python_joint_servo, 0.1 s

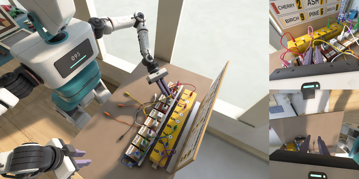R joints 98 76 -89 116 105 -85 -35, 400 -297 171, 7 25 -96, -97 26 0, 33. L joints 62 71 -93 117 -3 -23 -99, 551 226 72, 80 -38 -46, -43 -90 0, 11. Torso joints 341. Base. Camera 655 -271 788, -35 49 -80, 84 53 -4
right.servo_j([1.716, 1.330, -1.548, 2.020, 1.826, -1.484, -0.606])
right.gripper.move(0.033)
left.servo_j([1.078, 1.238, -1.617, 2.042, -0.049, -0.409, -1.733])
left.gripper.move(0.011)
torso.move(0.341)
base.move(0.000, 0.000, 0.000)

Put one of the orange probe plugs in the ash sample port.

right.servo_j([1.716, 1.324, -1.548, 2.013, 1.826, -1.487, -0.605])
left.servo_j([1.104, 1.222, -1.652, 2.025, 0.009, -0.415, -1.771])
left.gripper.move(0.000)
